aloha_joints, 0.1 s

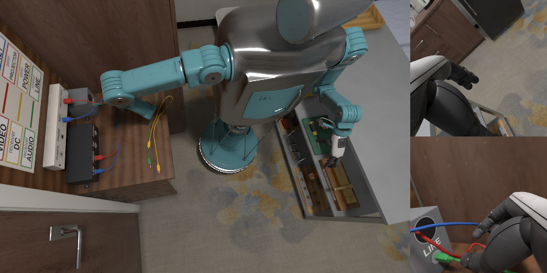R joints 8 85 -106 100 42 -77 -101, -140 -668 80, -15 -85 -50, -97 3 23, 15, tips 15 26 124, 16 68 125, 6 44 74. L joints -7 18 -4 144 10 -96 17, 336 238 127, -6 0 -100, -100 0 6, 96, tips 15 12 123, 21 -106 124, 4 -106 125. Torso joints 366. Base. Camera 466 -368 994, -33 12 -94, 21 98 5
[-0.123, 0.318, -0.078, 2.505, 0.166, -1.672, 0.302, 1.00, 0.015, 0.012, 0.123, 0.021, -0.106, 0.124, 0.004, -0.106, 0.125, 0.146, 1.484, -1.842, 1.738, 0.732, -1.340, -1.762, 0.15, 0.015, 0.026, 0.124, 0.016, 0.068, 0.125, 0.006, 0.044, 0.074, 0.366, 0.000, 0.000, 0.000]

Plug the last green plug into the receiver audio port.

[-0.123, 0.318, -0.077, 2.505, 0.166, -1.672, 0.302, 1.00, 0.015, 0.012, 0.123, 0.021, -0.106, 0.124, 0.004, -0.106, 0.125, 0.158, 1.521, -1.827, 1.836, 0.721, -1.338, -1.805, 0.15, 0.015, 0.025, 0.124, 0.015, 0.068, 0.125, 0.006, 0.044, 0.074, 0.366, 0.000, 0.000, 0.000]
